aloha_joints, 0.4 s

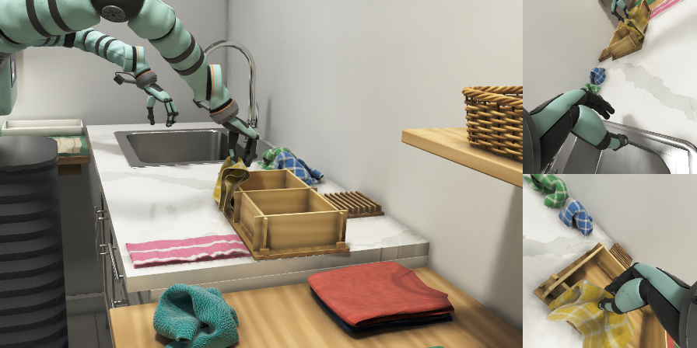R joints 101 61 -122 95 81 -40 83, 551 -270 119, -9 1 -100, 99 -5 -9, 0, tips 10 29 105, 17 42 105, 3 42 106. L joints 64 73 -72 118 80 -50 40, 451 189 133, 0 0 -100, -76 64 0, 40, tips 13 -12 105, 18 -65 105, 3 -65 106. Torso joints 361. Base. Camera 167 -1450 443, 33 90 -27, 94 -34 3
[1.117, 1.281, -1.251, 2.054, 1.402, -0.877, 0.696, 0.50, 0.013, -0.012, 0.105, 0.018, -0.065, 0.105, 0.003, -0.065, 0.106, 1.762, 1.072, -2.125, 1.656, 1.408, -0.702, 1.451, 0.00, 0.010, 0.029, 0.105, 0.017, 0.042, 0.105, 0.003, 0.042, 0.106, 0.361, 0.000, 0.000, 0.000]

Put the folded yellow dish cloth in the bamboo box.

[1.116, 1.281, -1.251, 2.053, 1.403, -0.875, 0.693, 0.50, 0.013, -0.012, 0.105, 0.018, -0.065, 0.105, 0.003, -0.065, 0.106, 1.684, 0.951, -2.082, 1.392, 1.651, -0.684, 1.178, 0.00, 0.014, 0.043, 0.101, 0.017, 0.035, 0.102, 0.004, 0.036, 0.103, 0.361, 0.000, 0.000, 0.000]
